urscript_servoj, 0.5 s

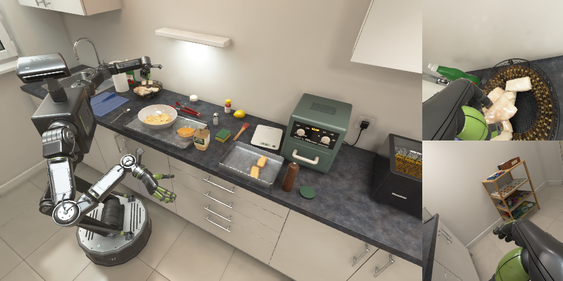R joints 9 60 -20 128 -8 -89 152, 488 -419 110, 90 -4 -43, -4 -100 0, 96, tips 15 -12 123, 21 106 124, 4 106 126, -13 107 121, -27 101 104. L joints 80 78 -70 82 48 -108 80, 392 635 134, -20 -1 -98, 0 -100 1, 7, tips 15 -32 125, 15 -65 126, 7 -43 70, -10 -41 62, -21 -40 57. Torso joints 444. Base. Camera 505 -1097 911, 18 75 -63, 98 -22 1
servoj([0.1600, 1.0519, -0.3430, 2.2359, -0.1409, -1.5592, 2.6535]) # right
rq_move(0) # right
set_thumb([0.015, -0.012, 0.123]) # right
set_index([0.021, 0.106, 0.124]) # right
set_middle([0.004, 0.106, 0.126]) # right
set_ring([-0.013, 0.107, 0.121]) # right
set_little([-0.027, 0.101, 0.104]) # right
servoj([1.3899, 1.3649, -1.2210, 1.4284, 0.8436, -1.8885, 1.3885]) # left
rq_move(237) # left
set_thumb([0.015, -0.032, 0.125]) # left
set_index([0.015, -0.065, 0.126]) # left
set_middle([0.007, -0.043, 0.070]) # left
set_ring([-0.010, -0.041, 0.062]) # left
set_little([-0.021, -0.040, 0.057]) # left
set_torso([0.444])
set_base([0.000, 0.000, 0.0000])

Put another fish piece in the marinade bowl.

servoj([0.1609, 1.0512, -0.3436, 2.2348, -0.1409, -1.5590, 2.6529]) # right
set_thumb([0.015, -0.013, 0.123]) # right
set_middle([0.004, 0.106, 0.125]) # right
set_ring([-0.013, 0.106, 0.122]) # right
set_little([-0.028, 0.104, 0.102]) # right
servoj([1.3242, 1.6313, -1.1966, 2.0358, 0.9696, -1.6703, 1.2011]) # left
rq_move(255) # left
set_thumb([0.015, -0.037, 0.124]) # left
set_index([0.015, -0.061, 0.125]) # left
set_middle([0.007, -0.043, 0.073]) # left
set_ring([-0.010, -0.041, 0.064]) # left
set_little([-0.021, -0.040, 0.058]) # left
set_base([0.000, 0.000, 0.0001])
